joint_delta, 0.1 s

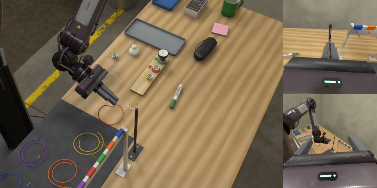R joints 45 48 0 134 -66 28 -95, 360 -47 647, 10 98 -19, 98 -7 17, 110. L joints -51 122 -1 135 -4 -82 -34, 428 395 283, 73 53 -42, 57 -82 -4, 3. Torso joints 931. Camera 1079 178 1241, -54 26 -80, 39 92 4

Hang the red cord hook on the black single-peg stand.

R500500502503500500503500 L460537515475524472537498
